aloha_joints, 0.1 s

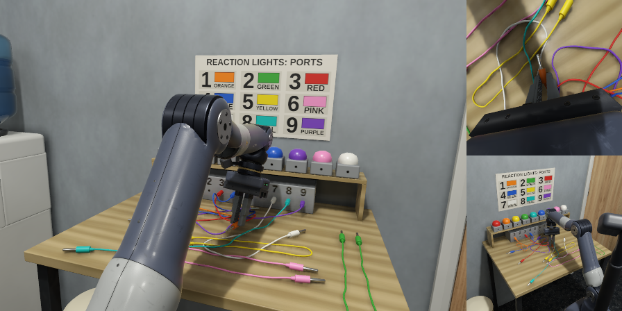R joints 5 44 52 5 104 -166, 548 -26 853, -33 11 -94, 32 95 0, 12. Torso joints 285. Base. Camera -175 -219 1175, 94 28 -20, 29 -96 3
[0.091, 0.762, 0.900, 0.086, 1.819, -2.904, 0.11, 0.285, 0.000, 0.000, 0.000]

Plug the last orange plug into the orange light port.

[0.082, 0.736, 0.890, 0.128, 1.843, -2.774, 0.00, 0.285, 0.000, 0.000, 0.000]
